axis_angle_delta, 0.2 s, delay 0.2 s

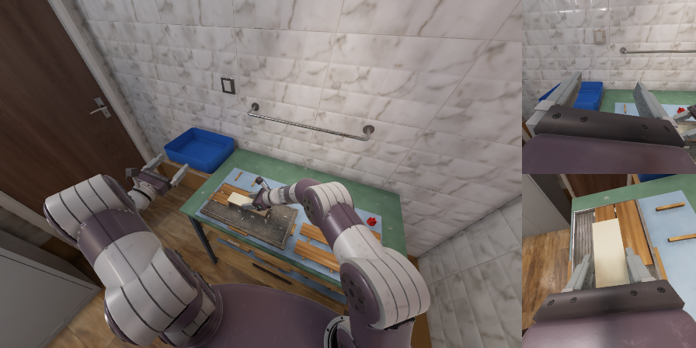R 494 169 100, 19 77 -62, 97 -24 0, 57. L 443 431 333, 98 -16 7, -14 -97 -21, 94. Base. Camera 23 18 757, 70 14 -70, 19 -98 0

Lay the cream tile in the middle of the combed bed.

right position: -0.4 -0.4 -0.7; rotation: 0.14 0.94 0.31 0.5; gripper: 4.7
left position: 0.0 0.0 0.0; rotation: 0.56 -0.83 0.02 0.1
base: 0.0 0.0 0.0
